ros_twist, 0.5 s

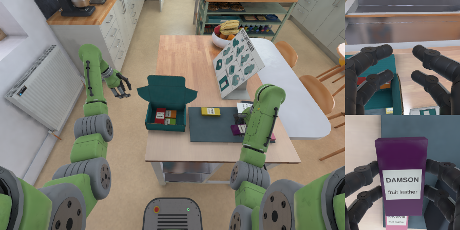R 470 -359 83, 1 0 -100, 100 8 1, 48, tips 18 -32 146, 18 32 146, -18 32 146, -18 -32 146. L 660 254 157, 13 -28 -95, 99 0 13, 23, tips 19 19 146, 18 -20 147, -18 -20 147, -18 20 147. Base. Head 0 55. Camera 107 0 730, 57 0 -82, 0 -100 0

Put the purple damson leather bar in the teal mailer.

right_twist: {linear: {x: 0.004, y: 0.015, z: 0.037}, angular: {x: 0.00, y: 0.00, z: 0.06}}
right_gripper: {position: 0.033}
right_thumb: {thumb_x: 0.000, thumb_y: 0.000, thumb_z: 0.000}
right_index: {index_x: 0.000, index_y: 0.000, index_z: 0.000}
right_middle: {middle_x: 0.000, middle_y: 0.000, middle_z: 0.000}
right_ring: {ring_x: 0.000, ring_y: 0.000, ring_z: 0.000}
left_twist: {linear: {x: 0.000, y: -0.001, z: 0.000}, angular: {x: 0.00, y: 0.00, z: 0.00}}
left_gripper: {position: 0.023}
left_thumb: {thumb_x: 0.000, thumb_y: 0.000, thumb_z: 0.000}
left_index: {index_x: 0.000, index_y: 0.000, index_z: 0.000}
left_middle: {middle_x: 0.000, middle_y: 0.000, middle_z: 0.000}
left_ring: {ring_x: 0.000, ring_y: 0.000, ring_z: 0.000}
cmd_vel: {linear: {x: 0.000, y: 0.000}, angular: {z: 0.000}}
head: {pan: 0.00, tilt: 0.00}
